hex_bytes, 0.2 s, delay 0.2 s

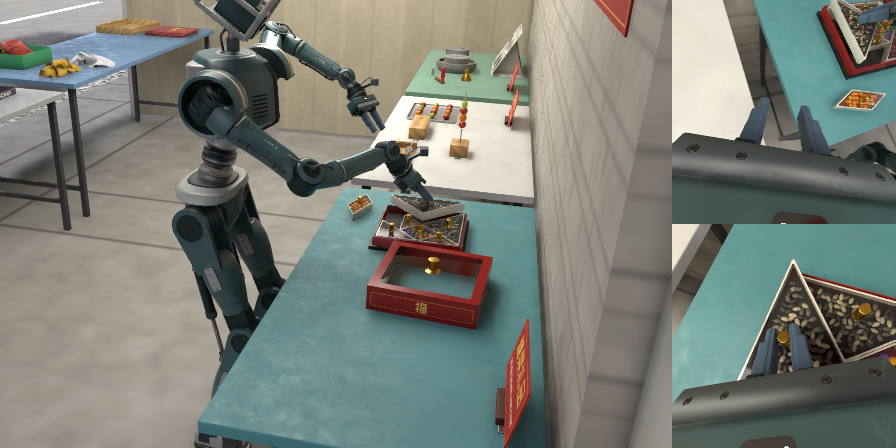R 302 803 2033, 64 74 22, 34 -1 -94, 15. L 166 701 2408, 53 70 -47, -66 0 -75, 36. Base. Camera 903, 1 41 91, 100 -3 0

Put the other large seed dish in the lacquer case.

79980487C800800800FFF800800800800800800AB1800800800
